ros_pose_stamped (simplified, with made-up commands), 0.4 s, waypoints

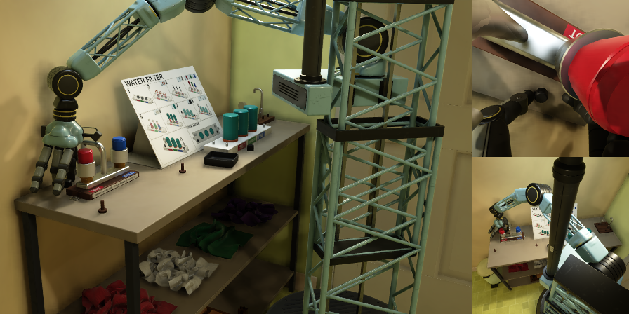R 88 869 878, -2 7 -100, -94 34 4, 53, tips 0 -43 176, 30 124 157, 0 33 178, -30 124 157. Camera -1373 762 1400, 92 -25 -30, -25 -97 3
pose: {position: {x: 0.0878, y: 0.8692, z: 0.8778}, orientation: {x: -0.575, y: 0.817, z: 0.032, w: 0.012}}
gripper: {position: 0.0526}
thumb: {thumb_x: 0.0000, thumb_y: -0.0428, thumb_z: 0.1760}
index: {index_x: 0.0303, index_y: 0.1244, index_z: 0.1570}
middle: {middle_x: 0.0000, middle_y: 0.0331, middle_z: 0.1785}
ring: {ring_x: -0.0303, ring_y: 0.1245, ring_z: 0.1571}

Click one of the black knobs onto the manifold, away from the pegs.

pose: {position: {x: 0.0880, y: 0.8693, z: 0.8778}, orientation: {x: -0.575, y: 0.817, z: 0.032, w: 0.012}}
gripper: {position: 0.0398}
thumb: {thumb_x: 0.0000, thumb_y: -0.0356, thumb_z: 0.1761}
index: {index_x: 0.0303, index_y: 0.1254, index_z: 0.1570}
middle: {middle_x: 0.0000, middle_y: 0.0288, middle_z: 0.1785}
ring: {ring_x: -0.0303, ring_y: 0.1245, ring_z: 0.1561}
